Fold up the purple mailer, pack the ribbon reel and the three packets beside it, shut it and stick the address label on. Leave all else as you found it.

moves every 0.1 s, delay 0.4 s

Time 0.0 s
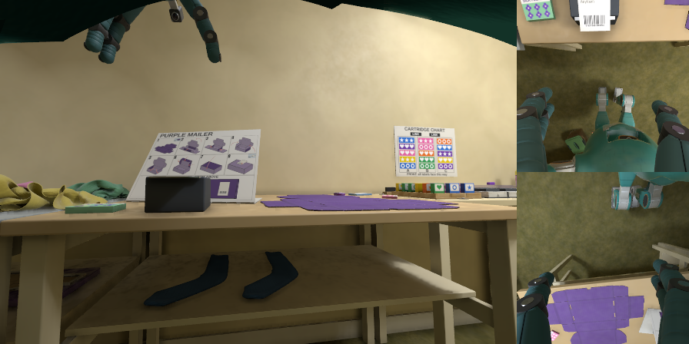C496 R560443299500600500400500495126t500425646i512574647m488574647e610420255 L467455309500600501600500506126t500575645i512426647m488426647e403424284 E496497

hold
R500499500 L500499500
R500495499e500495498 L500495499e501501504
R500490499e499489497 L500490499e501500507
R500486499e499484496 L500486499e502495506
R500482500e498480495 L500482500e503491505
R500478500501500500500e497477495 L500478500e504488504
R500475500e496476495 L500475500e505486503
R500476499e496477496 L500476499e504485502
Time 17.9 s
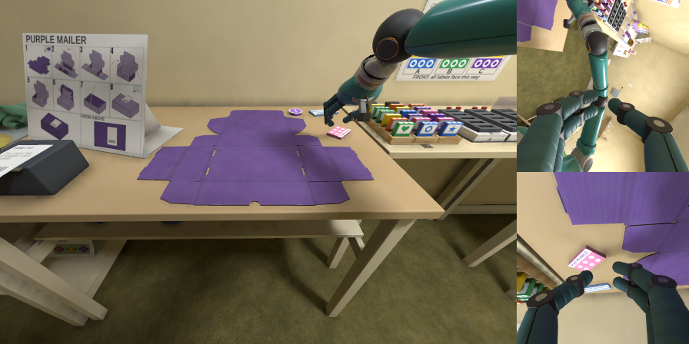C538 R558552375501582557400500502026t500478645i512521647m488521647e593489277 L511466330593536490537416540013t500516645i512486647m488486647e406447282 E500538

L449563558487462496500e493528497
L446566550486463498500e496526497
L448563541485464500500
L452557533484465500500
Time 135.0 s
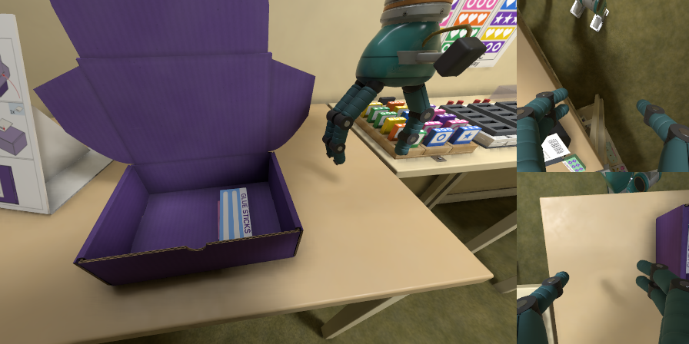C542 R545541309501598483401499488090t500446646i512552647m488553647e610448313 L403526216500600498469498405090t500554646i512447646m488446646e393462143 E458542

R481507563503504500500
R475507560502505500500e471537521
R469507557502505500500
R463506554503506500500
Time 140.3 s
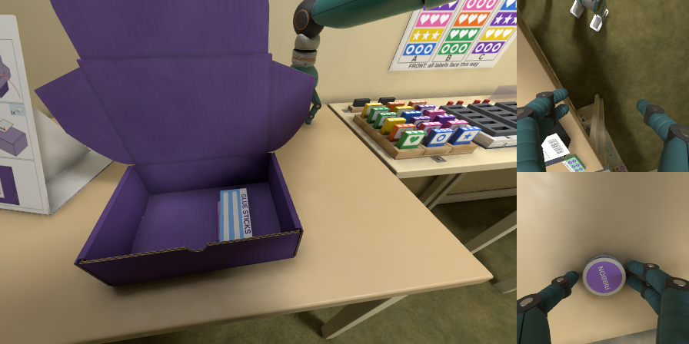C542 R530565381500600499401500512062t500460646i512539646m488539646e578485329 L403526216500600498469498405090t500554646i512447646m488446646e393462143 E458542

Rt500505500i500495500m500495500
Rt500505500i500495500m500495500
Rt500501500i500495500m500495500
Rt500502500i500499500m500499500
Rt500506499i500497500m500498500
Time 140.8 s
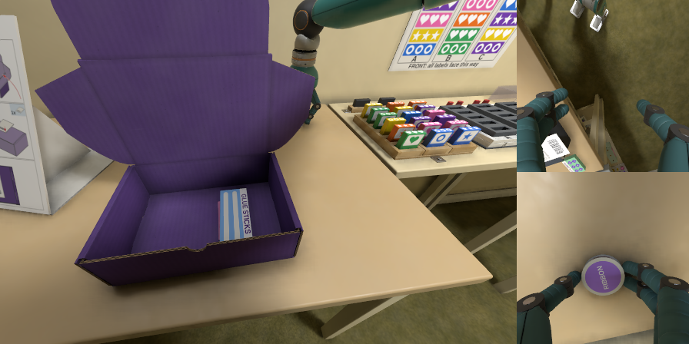C542 R530565382500600500401500512054t500463646i512533647m488534646e578485329 L403526216500600498469498405090t500554646i512447646m488446646e393462143 E458542

R500500499t500509498i500496499m500497499
R501489497m500496499
R504475492500499500500i500495499m500495499
R511467477499497500500t500507499i500494499m500494499
R519469460498495500500
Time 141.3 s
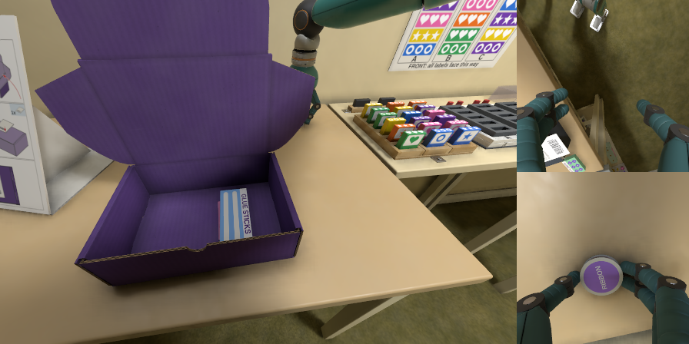C542 R530565382500600500401500512051t500463646i512531647m488531647e578485329 L403526216500600498469498405090t500554646i512447646m488446646e393462143 E458542

R524479450498494500500
R525488445498494500500
R524492442497494500500
R523493441497494500500
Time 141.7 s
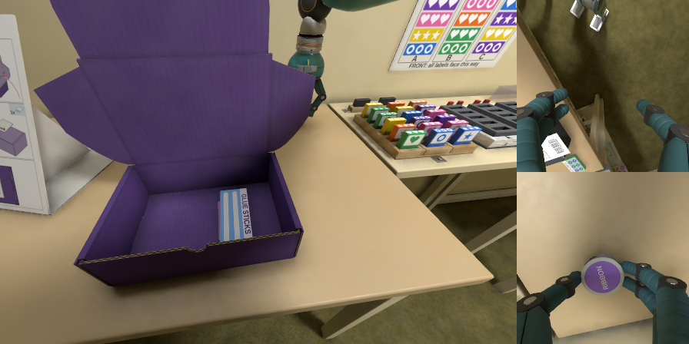C542 R532556376500600499401500510049t500465645i512531647m488532647e585479328 L403526216500600498469498405090t500554646i512447646m488446646e393462143 E458542

R520492440497494500500
R516491439496494499500
R511491438495495499500
R503490439493495500500
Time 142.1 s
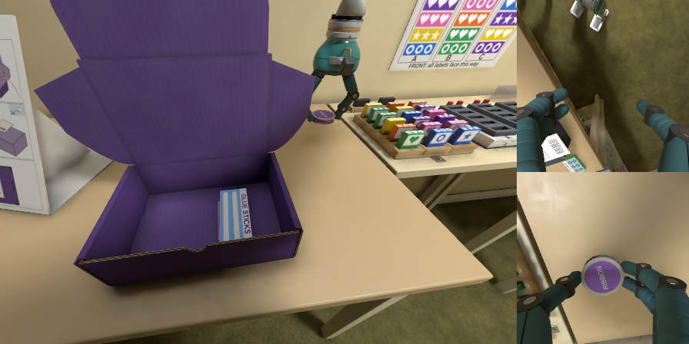C542 R541550356500600498400500502049t500465645i512531647m488532647e603465320 L403526216500600498469498405090t500554646i512447646m488446646e393462143 E458542

R490489441491496499500
R476489446490496499500
R460491461493497500500e481543522
R447493474e465557530
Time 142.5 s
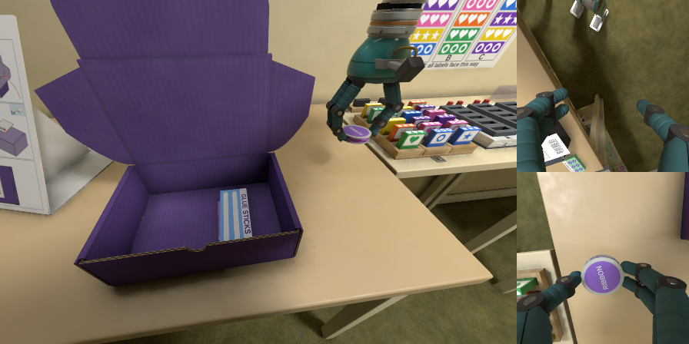C542 R549545326501600493400501493049t500465645i512531647m488532647e611449313 L403526216500600498469498405090t500554646i512447646m488446646e393462143 E458542

R439496483501500500500e449560532
R437497488505500500500
R437498489508500501500
R438501488509500502500
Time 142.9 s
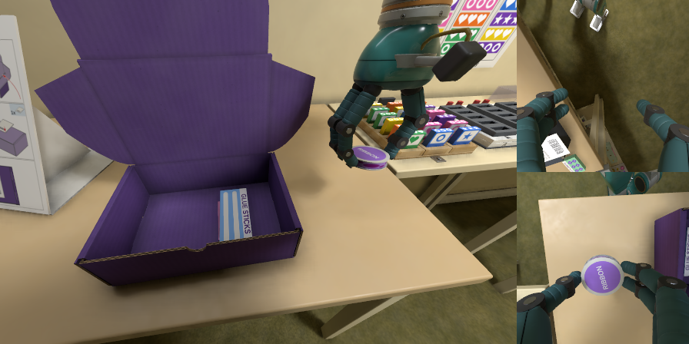C542 R539540303502598482401500487049t500465645i512531647m488532647e607457317 L403526216500600498469498405090t500554646i512447646m488446646e393462143 E458542

R441509488510500502500
R449519488509500502500
R470534492505500501500
R490544497503500501500
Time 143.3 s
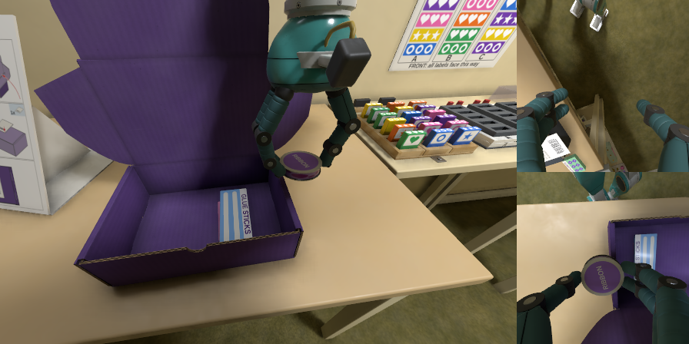C542 R512539297502599488401501487049t500465645i512531647m488532647e581480329 L403526216500600498469498405090t500554646i512447646m488446646e393462143 E458542

R500539500
R501528500502500501500
R501514500
R501505500
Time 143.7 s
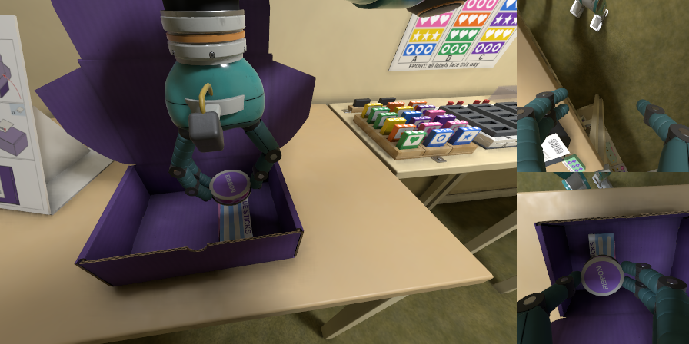C542 R491547293501600500401501487049t500465645i512531647m488532647e556492329 L403526216500600498469498405090t500554646i512447646m488446646e393462143 E458542

hold
hold
R500500500t500505499i500496499m500496499 L483502495500493500500
R500498500t500502500i500498500m500499500 L465505489500486500500
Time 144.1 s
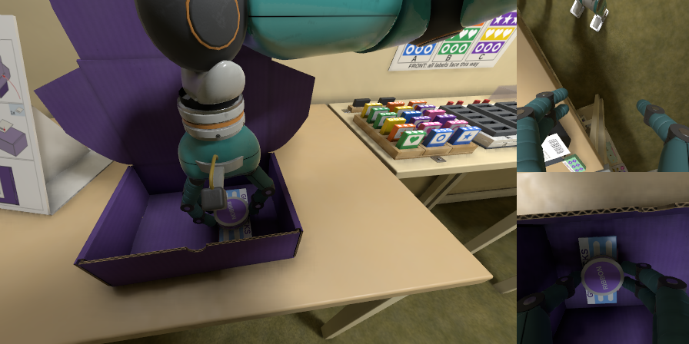C542 R490560293500600503401501487049t500465645i512531647m488532646e556499326 L403526216500600498469498405090t500554646i512447646m488446646e393462143 E458542

R500492500t500499500i500501500m500501500 L454506484500482501500
R500484500t500498500i500502500m500502500 L448507482500479501500
R500476500t500497500i500503500m500503500 L445507481500478501500
R502470500499500500500t500496500i500504500m500505500 L445507481500478501500
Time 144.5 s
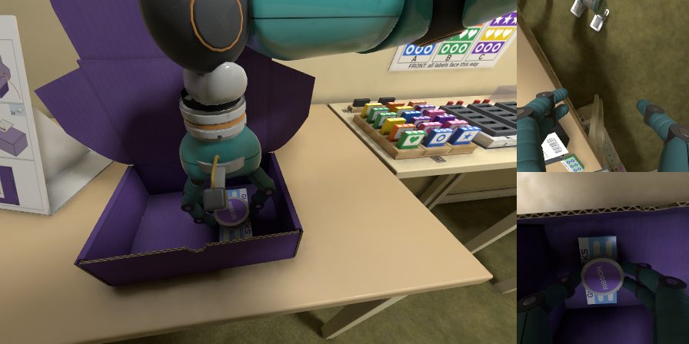C542 R490560293500600503401500487049t500465645i512531646m488532646e557499326 L400527215500600498473498404090t500554646i512447646m488446646e393461142 E458542

R513463503496500500500t500493500i500509500m500508500 L445507482500478501500
R528462507493500499500t500496500m500507500 L446507482500478501500
R546476511491500498500 L447507482500478501500
R560492513490499498500 L447507482500478502500
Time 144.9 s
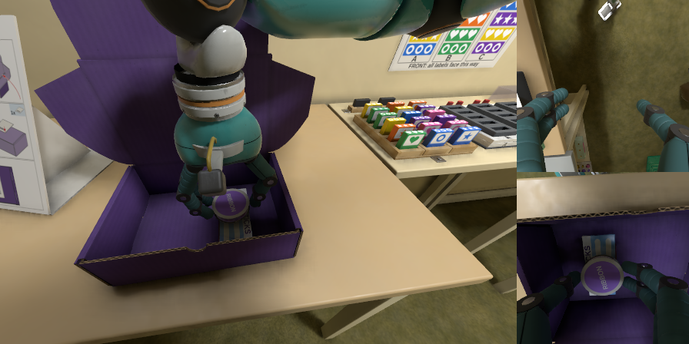C542 R491553293500600503401500487054t500462645i512533647m488533646e556496327 L378530208501600498503498400090t500554646i512447646m488446646e395459138 E458542

R566500512490499498500 L448507483500479502500
R566502511491500498500m500501500 L452507485500480501500
R565503513494500499500 L461506488500484501500
R563502518 L471504491499488501500
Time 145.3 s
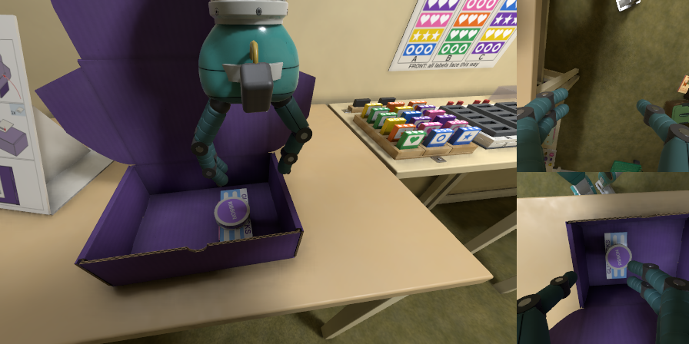C542 R503539296501600494401500487066t500457645i512541647m488541647e570485330 L353533201502600499537499407090t500554646i512447646m488446646e394463140 E458542

R557496527503498500500 L484502495
R548489534507497501500 L495501499500498501500
R535487532508496502500
R522488526508497501500
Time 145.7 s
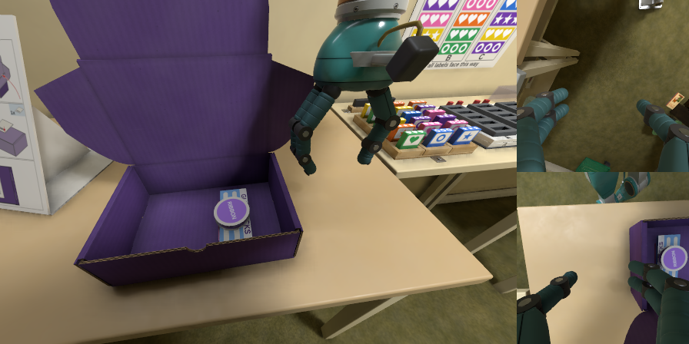C542 R532540300502598481401500486067t500457645i512541647m488542646e603465321 L332535194501600500563500422090t500554646i512447646m488446646e391470149 E458542

R512493516505498500500
hold
hold
hold
